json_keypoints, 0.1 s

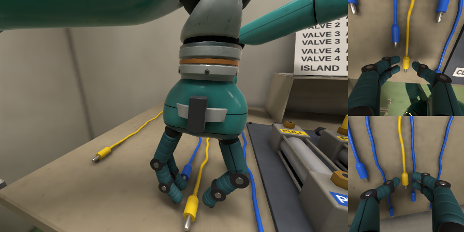R 613 -434 33, 14 6 -99, 70 70 14, 25, tips 0 -21 145, 12 20 146, -12 20 146. L 304 -124 33, -3 7 -100, -70 -71 -3, 24, tips 0 21 145, 12 -20 147, -12 -20 146. Base. Head -25 20. Camera 185 -39 192, 85 -40 -34, -42 -91 0
{"right": {"points": [596.5, -441.2, 152.0, 597.8, -450.0, 30.2, 629.0, -418.8, 36.5], "thumb": [0.0, -21.5, 145.2], "index": [11.5, 20.0, 146.4], "middle": [-11.5, 20.2, 146.4]}, "left": {"points": [307.2, -131.9, 152.7, 288.6, -139.7, 32.4, 319.5, -108.4, 33.6], "thumb": [0.0, 21.2, 145.1], "index": [11.5, -20.0, 146.5], "middle": [-11.5, -19.9, 146.4]}, "base": [0.0, 0.0, 0.000], "head": [-0.435, 0.348]}

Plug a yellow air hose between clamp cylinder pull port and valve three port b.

{"right": {"points": [595.1, -441.9, 142.0, 598.6, -449.1, 20.2, 629.5, -418.1, 27.4], "thumb": [0.0, -22.2, 145.3], "index": [11.5, 21.0, 146.5], "middle": [-11.5, 20.1, 146.4]}, "left": {"points": [307.4, -131.3, 142.0, 288.9, -139.3, 21.6, 319.9, -107.9, 22.9], "thumb": [0.0, 21.6, 145.3], "middle": [-11.5, -20.3, 146.7]}, "base": [-0.1, -0.1, 0.000], "head": [-0.435, 0.347]}
